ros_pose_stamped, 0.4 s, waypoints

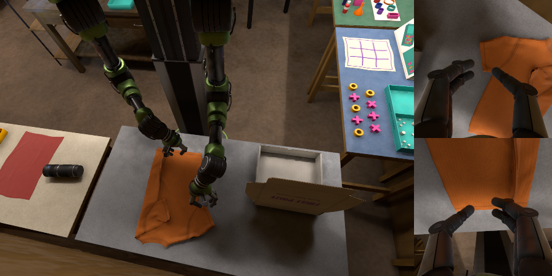R 311 36 926, 5 -1 -100, 0 -100 1, 30, tips 0 -24 146, 12 23 147, -12 23 147. L 541 218 944, 30 13 -94, 38 -92 -1, 30, tips 0 24 146, 12 -23 147, -12 -23 147. Base. Camera 742 346 1943, -45 -15 -88, -15 98 -9
right_pose: {position: {x: 0.3110, y: 0.0359, z: 0.9258}, orientation: {x: 1.000, y: -0.002, z: 0.027, w: 0.005}}
right_gripper: {position: 0.0304}
right_thumb: {thumb_x: 0.0000, thumb_y: -0.0243, thumb_z: 0.1457}
right_index: {index_x: 0.0115, index_y: 0.0232, index_z: 0.1467}
right_middle: {middle_x: -0.0115, middle_y: 0.0231, middle_z: 0.1468}
left_pose: {position: {x: 0.5409, y: 0.2183, z: 0.9439}, orientation: {x: -0.967, y: -0.191, z: -0.164, w: 0.037}}
left_gripper: {position: 0.0303}
left_thumb: {thumb_x: 0.0000, thumb_y: 0.0243, thumb_z: 0.1455}
left_index: {index_x: 0.0115, index_y: -0.0231, index_z: 0.1467}
left_middle: {middle_x: -0.0115, middle_y: -0.0231, middle_z: 0.1468}
base: {forward: 0.0000, left: 0.0000, turn_left: 0.000}

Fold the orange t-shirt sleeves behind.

right_pose: {position: {x: 0.2735, y: 0.1215, z: 0.8800}, orientation: {x: 1.000, y: -0.002, z: -0.001, w: 0.021}}
right_gripper: {position: 0.0319}
right_index: {index_x: 0.0115, index_y: 0.0229, index_z: 0.1468}
right_middle: {middle_x: -0.0115, middle_y: 0.0232, middle_z: 0.1467}
left_pose: {position: {x: 0.5978, y: 0.2251, z: 0.8921}, orientation: {x: -0.952, y: -0.250, z: -0.158, w: 0.078}}
left_gripper: {position: 0.0314}
left_thumb: {thumb_x: 0.0000, thumb_y: 0.0251, thumb_z: 0.1455}
left_index: {index_x: 0.0115, index_y: -0.0231, index_z: 0.1466}
left_middle: {middle_x: -0.0115, middle_y: -0.0239, middle_z: 0.1468}
base: {forward: 0.0001, left: 0.0000, turn_left: 0.000}
